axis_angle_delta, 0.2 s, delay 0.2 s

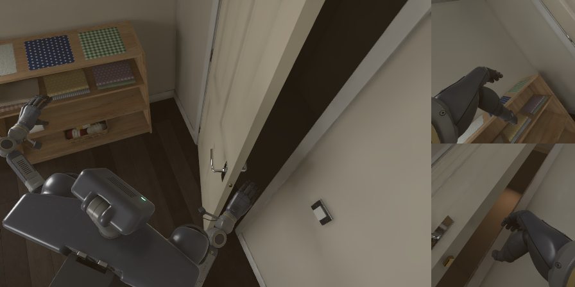R 420 -333 1114, 83 -23 -51, 49 -13 86, 65, tips 15 7 124, 22 87 126, 4 87 125, -12 88 122, -28 90 109. L 416 610 1097, 76 7 -64, -64 -6 -77, 96, tips 15 12 123, 21 -106 124, 4 -106 125, -13 -107 122, -28 -104 102. Camera -106 -236 2247, 52 7 -85, 36 -92 13

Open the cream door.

right position: 4.6 -2.9 0.9; rotation: 0.00 -0.01 1.00 8.8; gripper: 6.5; thumb: 0.0 0.0 0.0; middle: 0.0 0.0 0.0; little: 0.1 0.0 0.0
left position: 0.0 0.1 -0.1; rotation: -0.32 0.40 0.86 0.1
